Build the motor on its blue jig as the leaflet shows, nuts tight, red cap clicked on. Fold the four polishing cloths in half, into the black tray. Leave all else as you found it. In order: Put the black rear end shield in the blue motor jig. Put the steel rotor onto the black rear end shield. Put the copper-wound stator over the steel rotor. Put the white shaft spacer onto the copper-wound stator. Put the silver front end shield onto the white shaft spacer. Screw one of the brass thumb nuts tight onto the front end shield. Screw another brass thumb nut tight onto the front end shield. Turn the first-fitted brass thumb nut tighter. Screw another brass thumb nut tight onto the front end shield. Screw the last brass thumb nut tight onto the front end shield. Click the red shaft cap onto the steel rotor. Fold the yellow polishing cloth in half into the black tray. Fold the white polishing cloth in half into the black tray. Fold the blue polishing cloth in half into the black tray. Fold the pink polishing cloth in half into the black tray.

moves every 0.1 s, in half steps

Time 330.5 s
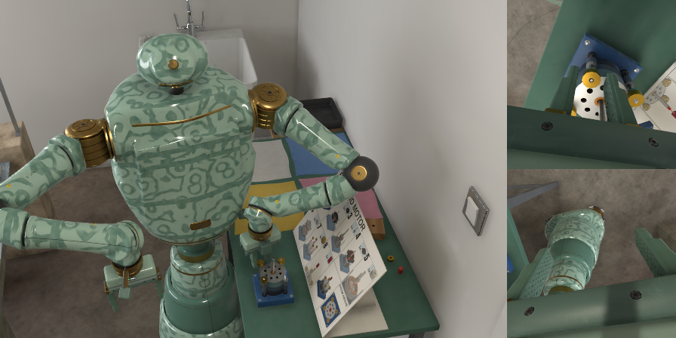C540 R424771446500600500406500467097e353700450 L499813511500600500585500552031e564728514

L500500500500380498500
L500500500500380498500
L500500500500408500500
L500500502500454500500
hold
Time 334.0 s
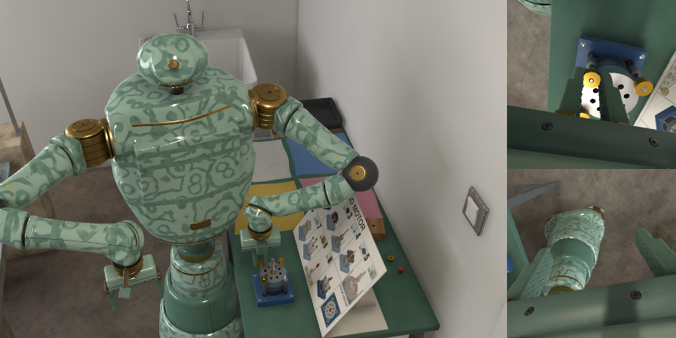C540 R424771446500600500406500467097e353700450 L499813511500600500600500506019e563725511

L500500502500578500500
L500500502500580502500
L500500502500580502500
L500498502500580502500
L500498502500580500500
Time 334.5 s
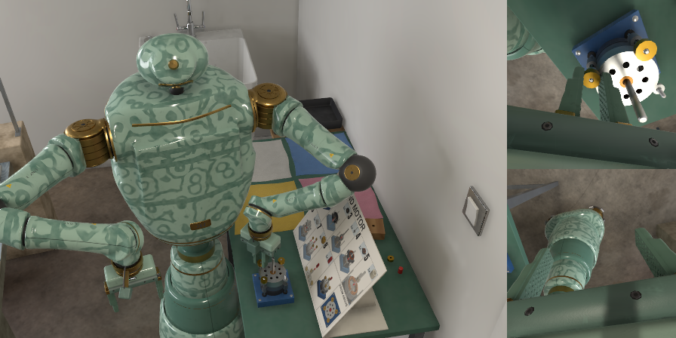C540 R424771446500600500406500467097e353700450 L499813511500600500577500437019e559720505

L500498502500580500500
L500498502500580502500
L502498502500580502500
L502498502500580500500
L500498502500580500500
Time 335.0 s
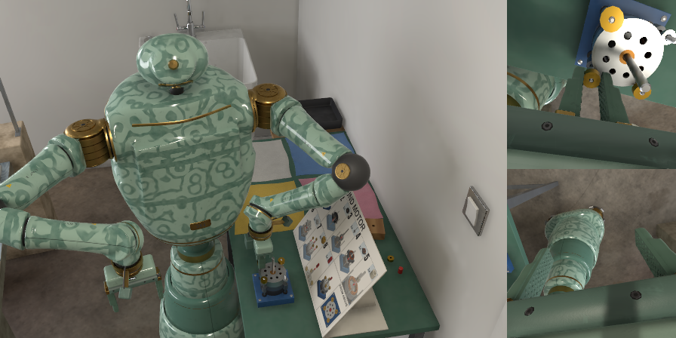C540 R424771446500600500406500467097e353700450 L498813511500600500514500401019e553713498

L500498500500562500500
L500498500500530500500
hold
hold
L500500500500500500512
